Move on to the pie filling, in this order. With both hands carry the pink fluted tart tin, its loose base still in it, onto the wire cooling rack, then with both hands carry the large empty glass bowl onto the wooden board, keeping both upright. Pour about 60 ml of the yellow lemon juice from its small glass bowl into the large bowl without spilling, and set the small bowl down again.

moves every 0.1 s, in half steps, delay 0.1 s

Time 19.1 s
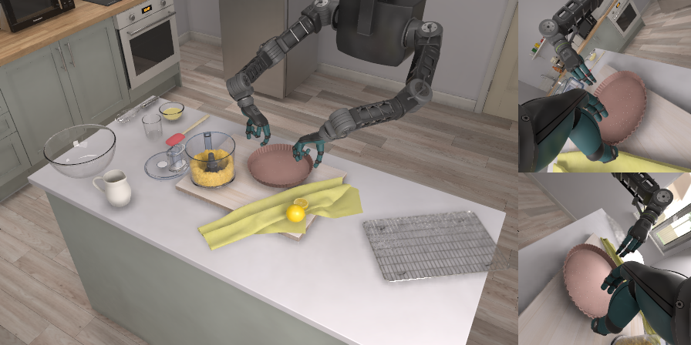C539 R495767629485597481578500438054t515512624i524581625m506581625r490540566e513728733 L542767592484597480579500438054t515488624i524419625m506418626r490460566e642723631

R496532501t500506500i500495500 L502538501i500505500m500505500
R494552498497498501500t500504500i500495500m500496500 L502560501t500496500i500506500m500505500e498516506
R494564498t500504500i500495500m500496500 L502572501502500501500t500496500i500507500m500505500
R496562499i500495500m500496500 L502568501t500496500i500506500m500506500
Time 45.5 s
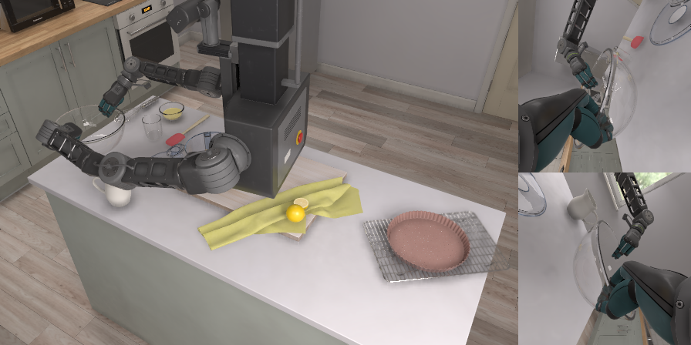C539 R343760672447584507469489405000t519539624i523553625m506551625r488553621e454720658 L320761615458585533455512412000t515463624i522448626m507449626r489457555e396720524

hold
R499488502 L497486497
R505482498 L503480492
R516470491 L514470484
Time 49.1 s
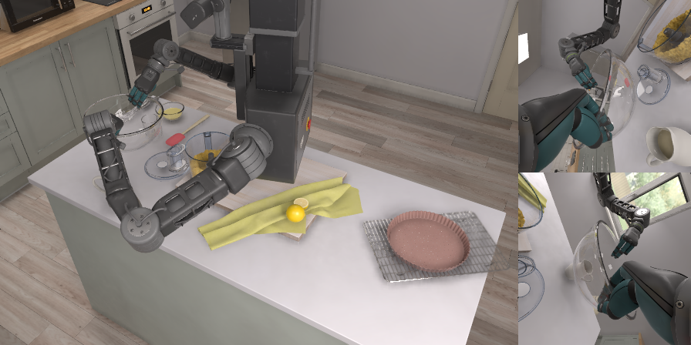C539 R389725631447585498485488402000t515539624i520554625m504552626r487554621e478734696 L376726572452584525471512405000t515462624i523448626m506449626r489457555e433721466

B480446557
B476443561
B472440564
B468438567
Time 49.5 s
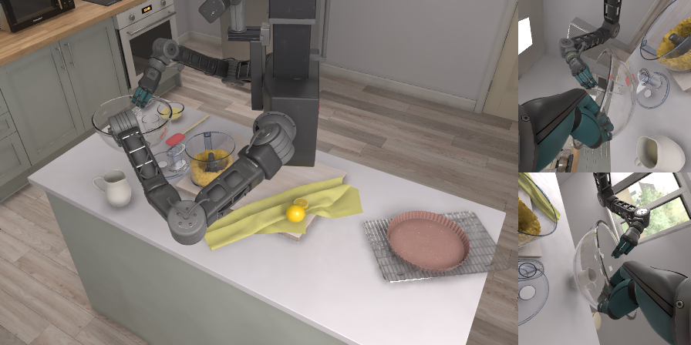C539 R393725629448585489501488401000t515539624i520554625m504552626r487554621e471734708 L390726569449584518487512402000t515462624i523448626m506449626r489457555e464721474

B464436569
B459436570
B454436572
B450438573
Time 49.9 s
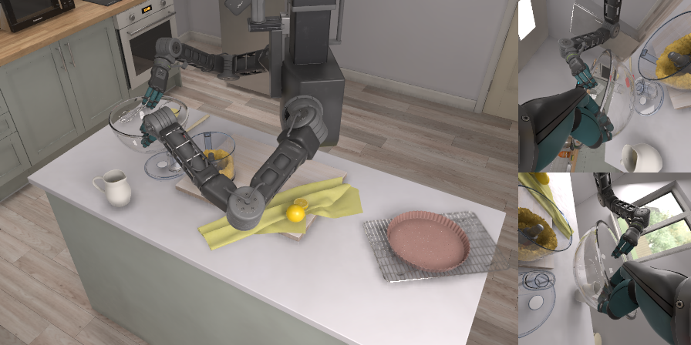C539 R404725628451585479520488403000t515539624i520554625m504552626r487554621e466734720 L412726568446584507506512401000t515462624i523448626m506449626r489457555e505721489

Rm501487492 Lt501472487m499518489 B447439574
B444442573
B441446573
B440450572
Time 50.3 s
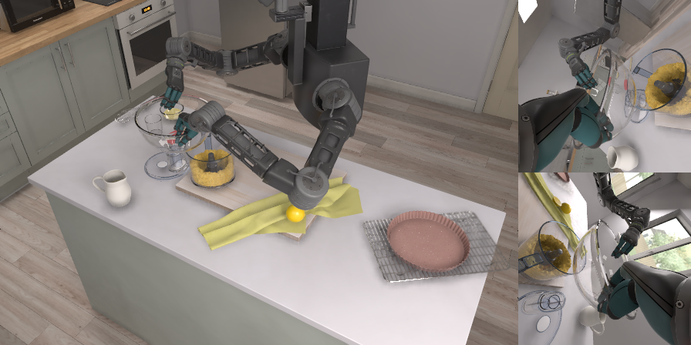C539 R421725627456585470540488409000t515539624i520554625m505552625r487554621e464734729 L442726570446584496526512404000t515462624i523448626m505449626r489457555e549721510

B439453571
B439458569
B439463566
B441468564
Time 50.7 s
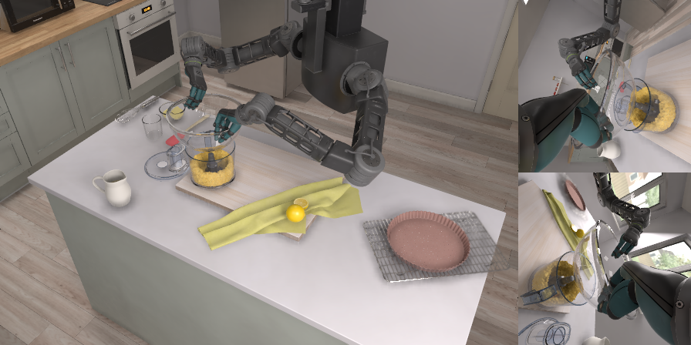C539 R446725625464585461559488420000t515539624i520554625m505552625r487554621e466734734 L479726575448584485546512412000t515462624i523448626m505449626r489457555e591721536

B443473561
B446477558
B450480553
B454484549
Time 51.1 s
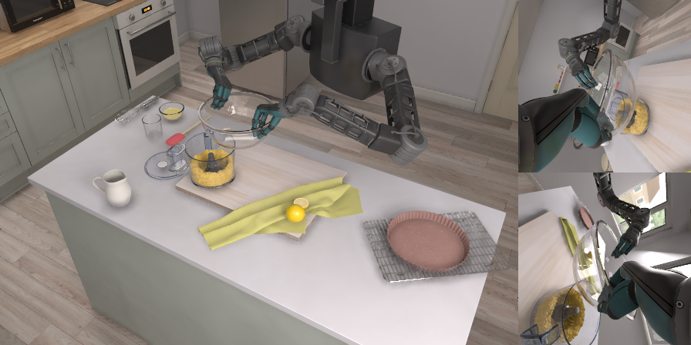C539 R466725625470585456570488429000t515539624i520554625m505552625r487554621e470734735 L506726579451584477558512420000t515462624i523448626m505449626r489457555e626721560

B458488545
B463491541
B467492536
B472494531
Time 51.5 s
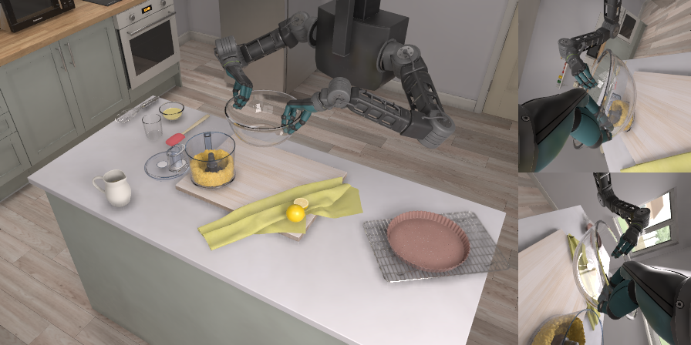C539 R484725624476585453578488438000t515539624i520554625m505552625r487554621e474734734 L529726584454584471568512427000t515462624i523448626m505449626r489457555e650721578

Rt499529486r501496499 B477496525
Lt500472487i496517492 B483498519
B488498514
Li495515493m499517489 B493499508
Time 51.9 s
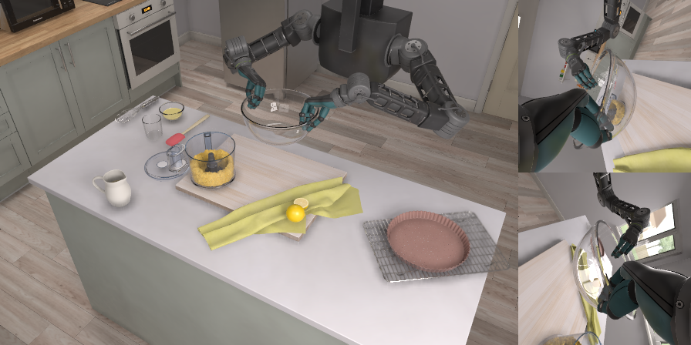C539 R495725624479585451582488444000t515540624i520555625m505553626r487555622e477734733 L542726587456584468573512432000t516463624i528449626m505450626r489457555e661721588

Lt498471486i493511496m499516490
Li493512495
R494492500 Lt499472487i495517493
hold
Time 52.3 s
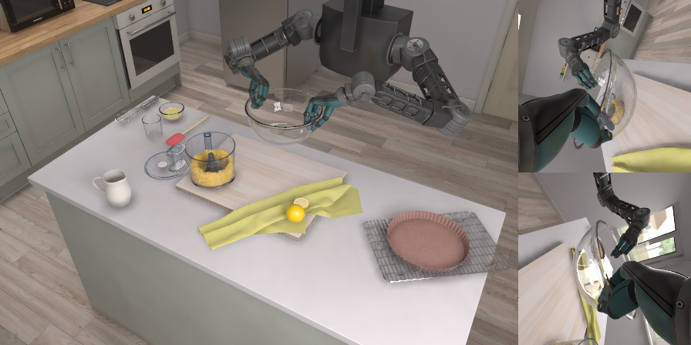C539 R495725624479584451582488444000t515540624i520554625m505553626r487555622e477734733 L543726587456584468573512433000t515462624i524447626m506449626r489457555e662721589

hold
hold
Li494515493m498517489
hold
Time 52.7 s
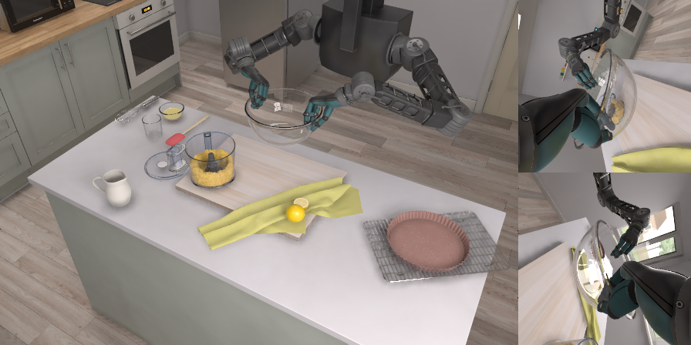C539 R495725624479585451582488444000t515540624i520554625m505553626r487555622e477734733 L543726587456584468573512433000t516463624i526448626m506449626r489457555e662721589

hold
R501510498500500500500 L501510498500500500500
R501524498 L501524498
R501548498 L503548499
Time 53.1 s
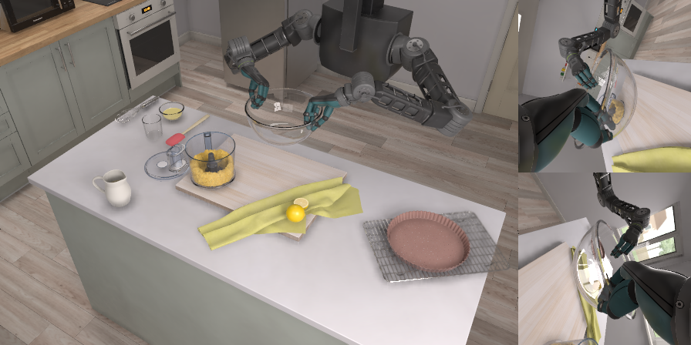C539 R496727624479585451582488445000t515539624i520554625m505552625r488554622e478736734 L543728587456584468573513433000t516463624i527449626m507450625r489457555e663722589

R500558500 L503562497
R503576499 L503580497
R503580499 L504584495
R503586499 L505586498
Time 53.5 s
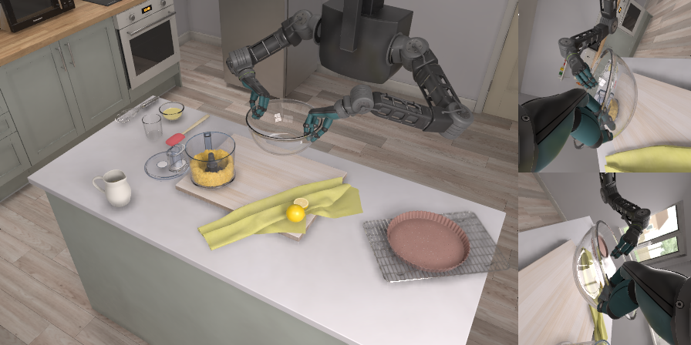C539 R496740624479585451582488445000t515539624i520554625m505552625r488554622e480741738 L543741587456584468573513433000t516463624i527449626m507450625r489457555e667727592

R503584499 L506586496t499471486m498515491
R503582499 L504582495
R501578496 L504578495
R499562497 L503562497e507512509
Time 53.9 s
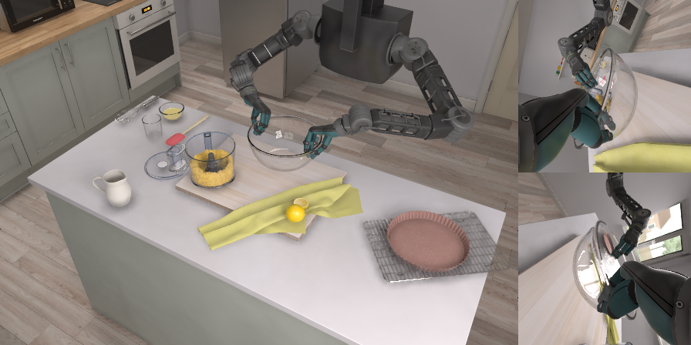C539 R497760623479585451582488445000t515539624i520554625m505552625r488554622e484747743 L544761586456584468573513433000t516463624i527449626m506450625r489457555e669733595

R499544497 L501546496
R498526499 L499528496i492515493
R498518499 L499518497
R498506499 L501506498i494517492
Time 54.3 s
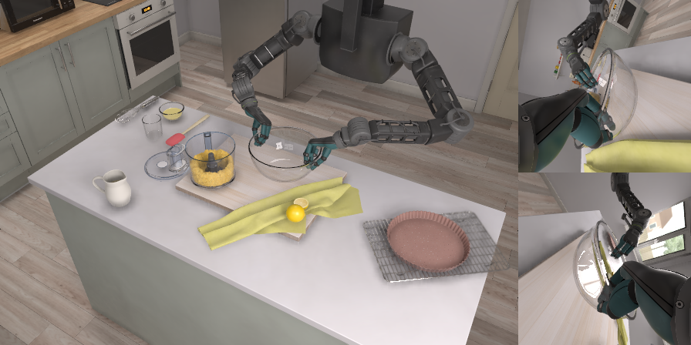C539 R497768623479585451582488445000t515539624i520554625m505552625r488554622e486749745 L545769586456584468573513433000t515463624i521448626m506450626r489457555e670734596

L501500498i498519491
hold
hold
R498500499t499516494i500492497m500493497r500498499 Lt499484495i498509497m499508496
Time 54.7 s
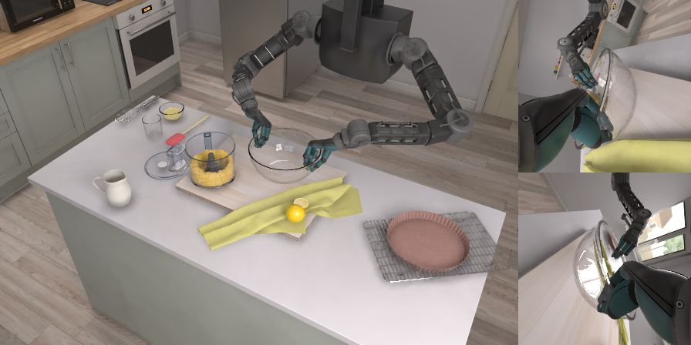C539 R497768623479584451582488445000t515539624i520554625m505552625r487554622e486749745 L545769586456584468573513433000t515464624i523449626m506450626r489457555e670735596

Rt500499500i500499500m500499500r500499500 L502496501t499500500i498500500m500499500
Rt500498500i500502500m500502500r500502500 Lt499502500i499498500m500498500
R497498501t500496500i500504500m500504500r500504500 L500494500t499503500i498495500m500496500
R497488501t499491500i500511500m500511500r499514501 L500486500t499509499i500486500m500487500r500501503
R499472502t500479500i500520500m500525500r499525499 L499474502t500523499i500477500m500481499r501502506
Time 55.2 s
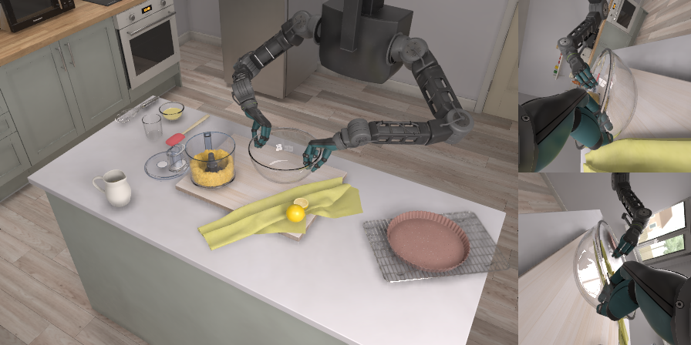C539 R497767623479585451582488444009t515534624i520559625m505557626r487560622e486749744 L545768586456584468573512433010t515468625i522443626m506444626r489457556e670734596

R500454500t500478500i501523500m500525499r501519499 L500456500t500522500i501476500m500478500r501502508
R500444500i501515500m500516499r501510499 L500444500t500513500i501484499m500482500
R498434499m499506500r501505500 L505438498500498500500r500501504
R495428502501504498500 L511438493500496500500r500500503
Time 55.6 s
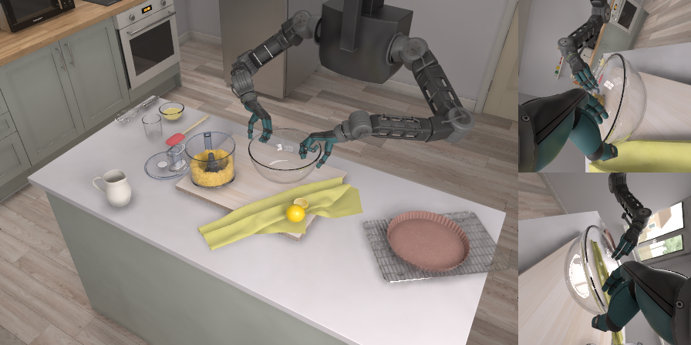C539 R497755623479584451582488444053t515513624i521581625m504581625r488580622e483746742 L545756586457584468574512434054t515488624i523419625m506420626r490460564e670731595

R479422516502514494500 L532446482500490500500
R462424531504524489500 L554460468500486500500i501500500r500500501
R447438543507530486500 L572474460500480500500
R444458546508534484500 L577484455500478500500
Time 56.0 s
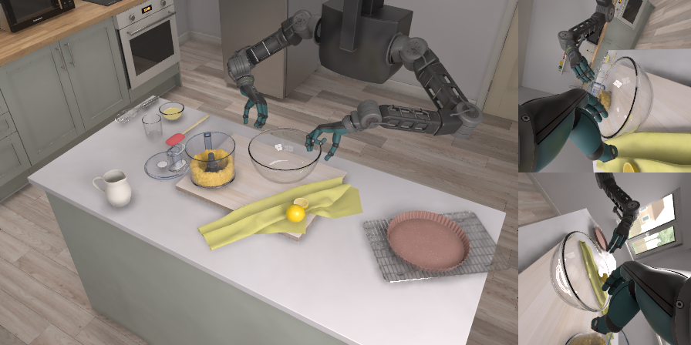C539 R489742630478588457571484431054t515512624i521581625m504582626r488581622e480740745 L556749579460584463580512442054t515488624i524419625m506419626r490460566e679725596

R441476547508536484500 L580488454500476500500
R439490546506536483500 L578490453500476500500
R438500548507536481500 L577490455501478498500
R438504548509536482500 L570490457500480500500
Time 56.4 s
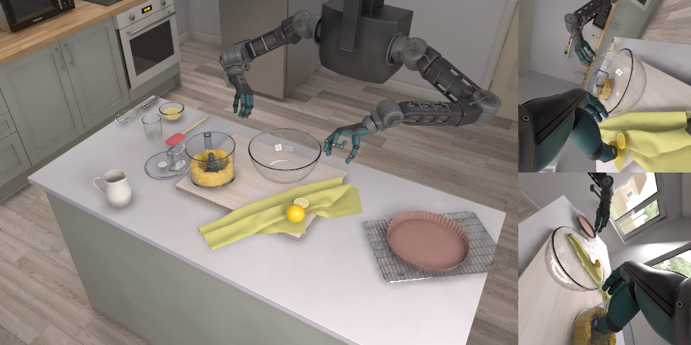C539 R477740640480592467549480415054t515512624i521581625m504582626r488581622e478736755 L572747570467584457589512455054t514488624i524419625m506419626r490460566e693716601

R438506548508538484500 L554492466500484500500
R438508548508538484500 L537496479500488500500
R437510548508536484500 L519496490
R437512548508536484500 L506498496
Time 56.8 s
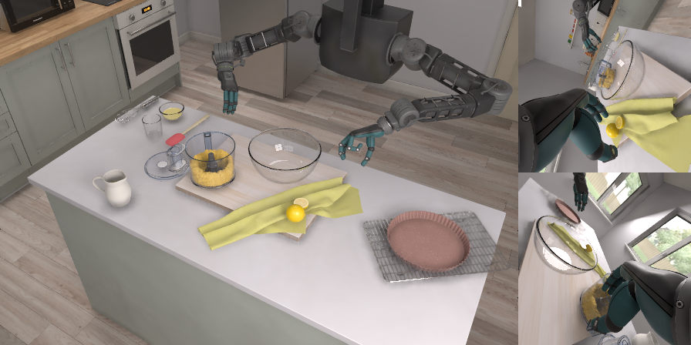C539 R466741649483595475527480406054t515512624i521581625m504582626r488581622e479732765 L579746566470584455592513462054t514488624i524419625m506419626r490460566e700709605

R437514548508536484500
R438514548508536484500
R438514548508536484500
R438514548508536484500
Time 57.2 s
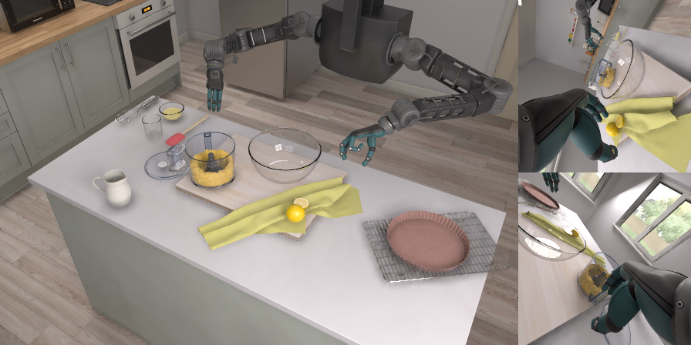C539 R454744658489598483500483401054t515512624i521581625m504582626r488581622e480727773 L579746565470584455592513462054t514488624i524419625m506419626r490460566e700709604

R438516548508536484500
R438516550506536483500
R438516548506538483500
R436516549508538484500
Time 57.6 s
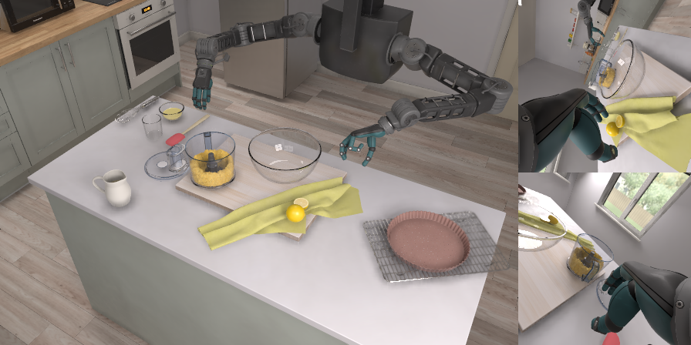C539 R441748670499599490470490405054t515512624i521581625m504582626r488581622e480723778 L579746565470584455592513462054t514488624i524419625m506419626r490460566e700709604

R437514548508536484500
R438516550508536484500
R438516548508536484500
R438516550508536484500
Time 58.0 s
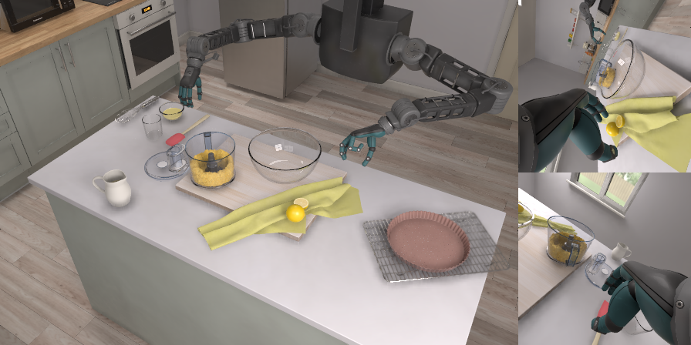C539 R430750679508600494450499414054t515512624i521581625m504582626r488581622e481720780 L579746565470584455592513462054t514488624i524419625m506419626r490460566e700709604

R438514548508536484500
R438516550508536484500
R438516548508536484500
R438518548508536484500
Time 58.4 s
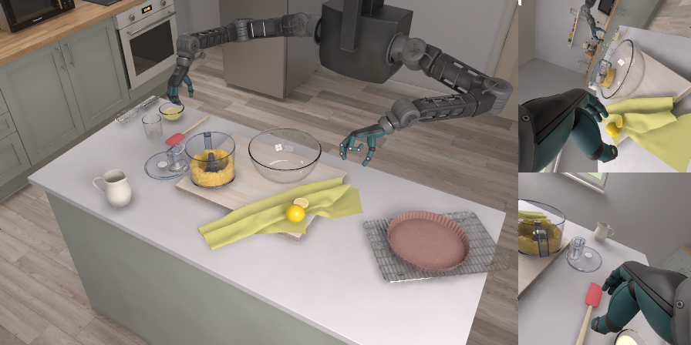C539 R418753689518598495430510429054t515512624i521581625m504582626r488581622e480720779 L579746565470584455592513462054t514488624i524419625m506419626r490460566e700709604

R438516548508536484500
R438518550508536484500
R438520550508536484500
R438524550508536484500
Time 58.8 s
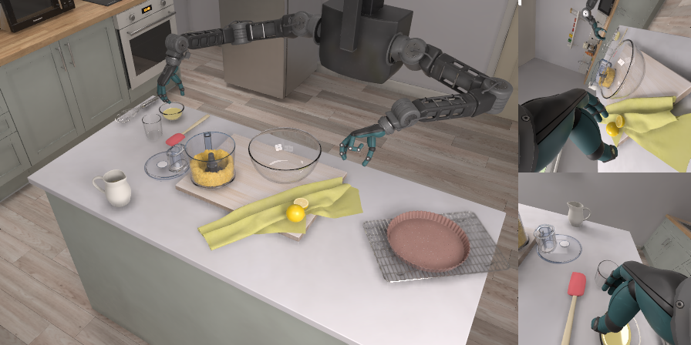C539 R404757700530595494415523452054t515512624i521581625m504582626r488581622e478722774 L579746565470584455592513462054t514488624i524419625m506419626r490460566e700709604

R438528548508536484500
R438530548508536484500
R440534549508534484500
R444536546507532486500
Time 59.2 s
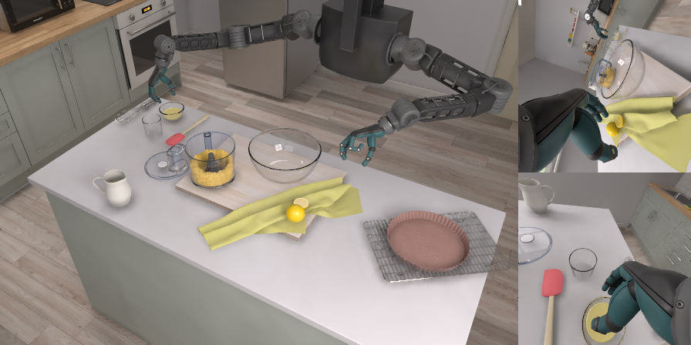C539 R394763709538592490410535472054t515512624i521581625m504582626r488581622e475723764 L579746565470584455592513462054t514488624i524419625m506419626r490460566e700709604

R456532535506526489500
R471524522505516493500
R485512512503508497500
hold
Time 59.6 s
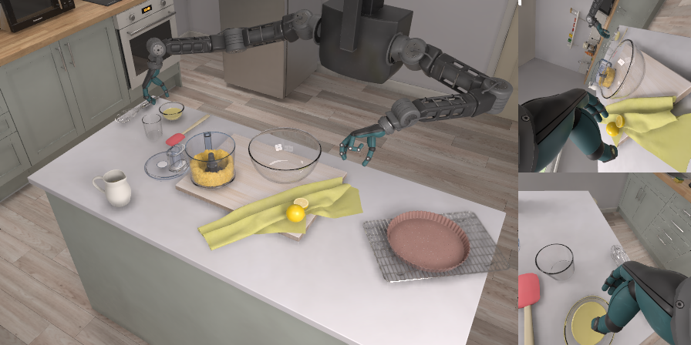C539 R387768714543589487410541485054t515512624i521581625m504582626r488581622e473722756 L579746565470584455592513462054t514488624i524419625m506419626r490460566e700709604

hold
hold
R497512501t500507500i500495500m500495500r500495500
R495526502499500502500
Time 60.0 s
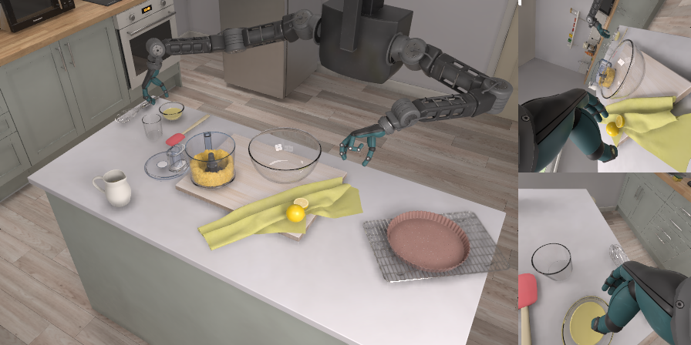C539 R387769714542590487410541486049t515515625i521579625m504579626r488579622e473722756 L579746565470584455592513462054t514488624i524419625m506419626r490460566e700709604

R492548506t500506500i500495500m500494500r500495500
R491562507499500502500t500504500i500495500m500494500r500495500
R494560506t500504500i500495500m500494500r500495500
R497548503t500504500i500495500m500494500r500495500
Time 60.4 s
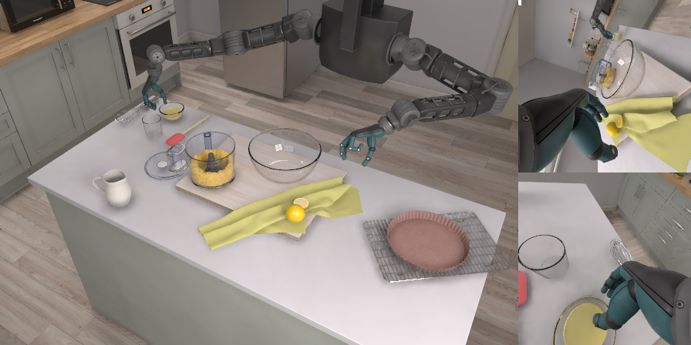C539 R385779715542590487409540486037t515520625i521573625m504572626r488573622e473725753 L579746565470584455592513462054t514488624i524419625m506419626r490460566e700709604

R497534501t500504500i500495500m500494500r500495500
R497526501t500504500i500495500m500494500r500495500
R500514500t500505500i500495500m500494500r500495500
Rt500505500i500495500m500494500r500495500
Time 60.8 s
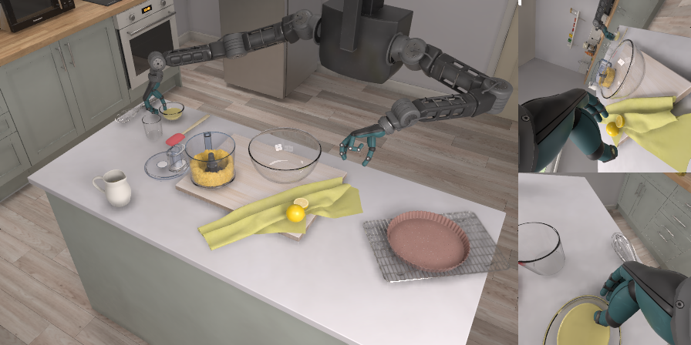C539 R385784715542590487409540486024t515526625i521566625m504564626r488567622e473726751 L579746565470584455592513462054t514488624i524419625m506419626r490460566e700709604

R500500500t500505500i500495500m500494500r500495500
Rt500505500i500495500m500494500r500495500
Rt500505500i500495500m500494500r500495500
Rt500505500i500495500m500494500r500495500
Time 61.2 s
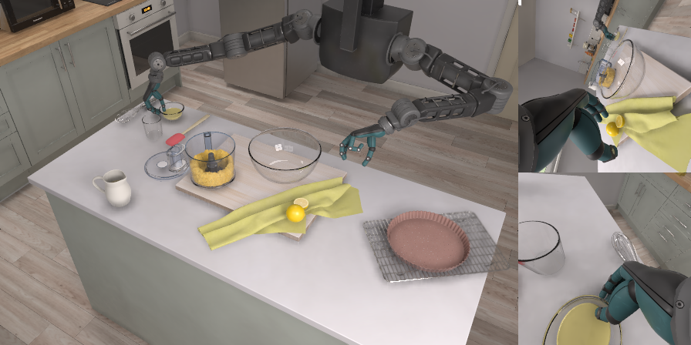C539 R385784715541590487409540486011t516532625i521560626m504557626r488560622e473726752 L579746565470584455592513462054t514488624i524419625m506419626r490460566e700709604

Rt499505500i500494500m500494500r500495500
Rt499505500i500494500m500495500r500495500
Rt500505500i500494500r500495500
Rt500502499m500498499r500494500
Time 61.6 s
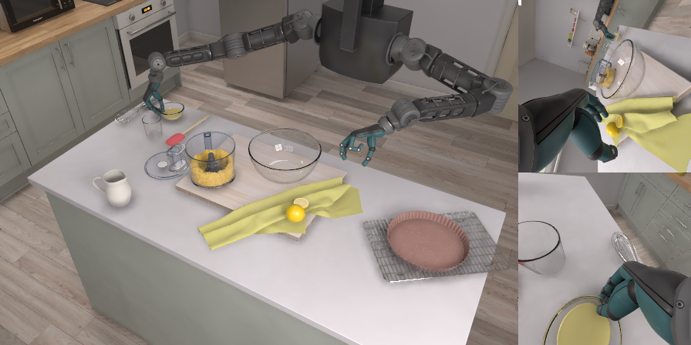C539 R385784715541590487409540486002t515536625i521554626m504552626r488555622e473726752 L579746565470584455592513462054t514488624i524419625m506419626r490460566e700709604

Rt501510497i500495498m500497498r500492500
Rt502521491i499490494m501494496
Rt504531485i499484491m501491495
hold
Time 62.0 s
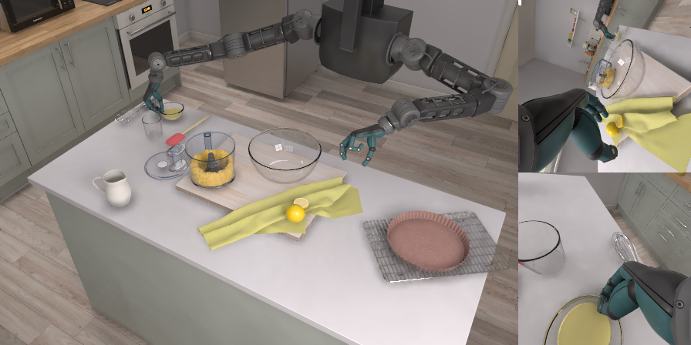C539 R385785715541590487409540486000t515540624i520553625m504551625r488547622e473726752 L579746565470584455592513462054t514488624i524419625m506419626r490460566e700709604

Ri500483492m501489494
hold
hold
Rt503525488i503485493m499489494
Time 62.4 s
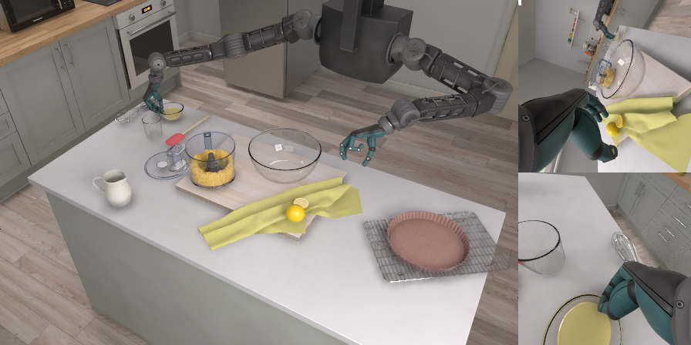C539 R385785715541590487409539486000t515539624i517552624m506552626r488547622e474726752 L579746565470584455592513462054t514488624i524419625m506419626r490460566e700709604

R500492500t502519492i503488495m499491495
R500486500
R500474500i496490496
R498464499
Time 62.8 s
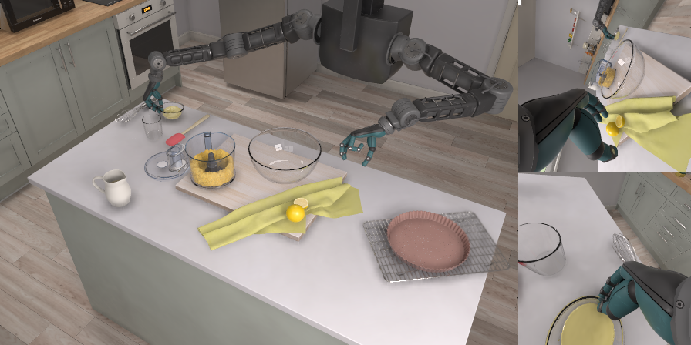C539 R385782715541590487409539486000t515539624i522552625m504552626r488547622e473726753 L579746565470584455592513462054t514488624i524419625m506419626r490460566e700709604

R498450499t502522491i498489495m501490495
R497442501t502525489i498487494m501489494
R499442502t502522491i499489495m501490495
R500450500t503525489i500487494m501489494
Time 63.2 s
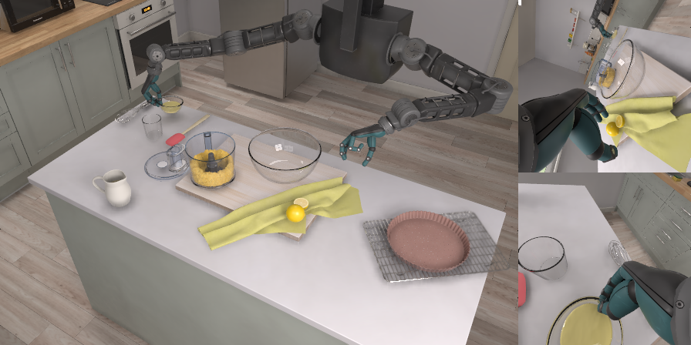C539 R385771715541590487409539486000t514539624i520552625m504552626r488547622e473723755 L579746565470584455592513462054t514488624i524419625m506419626r490460566e700709604

R500464500t504528487i500485493m501488494
R500476500t504529486m500487493
hold
hold
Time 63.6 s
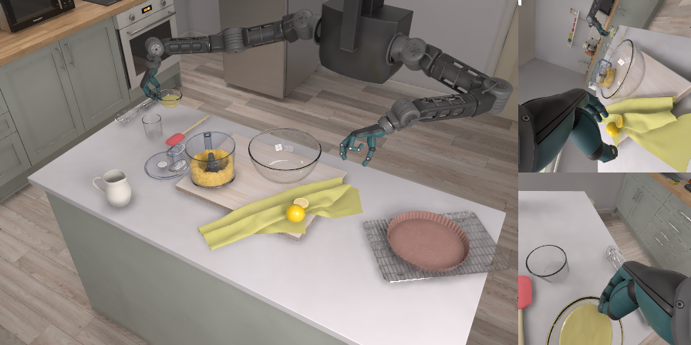C539 R385767715541590487409539486000t514539624i517552624m501550625r488547622e472721755 L579746565470584455592513462054t514488624i524419625m506419626r490460566e700709604

Ri502484493m503491495
hold
hold
Ri496487493m503489494
